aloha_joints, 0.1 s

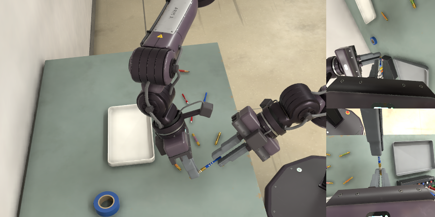R joints 84 31 -90 55 -78 19 159, 604 -183 125, -5 39 -92, 71 66 24, 6. L joints 12 -8 -38 98 1 -56 61, 556 -143 155, 66 -49 -57, -9 70 -71, 12. Torso joints 767. Camera 1111 234 955, -52 -50 -69, -65 76 -7
[0.209, -0.131, -0.655, 1.707, 0.011, -0.982, 1.063, 0.10, 1.469, 0.547, -1.564, 0.956, -1.367, 0.340, 2.773, 0.05, 0.767]

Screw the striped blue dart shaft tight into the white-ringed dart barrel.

[0.209, -0.128, -0.659, 1.708, 0.015, -0.981, 1.061, 0.10, 1.469, 0.547, -1.564, 0.957, -1.367, 0.340, 2.773, 0.00, 0.767]
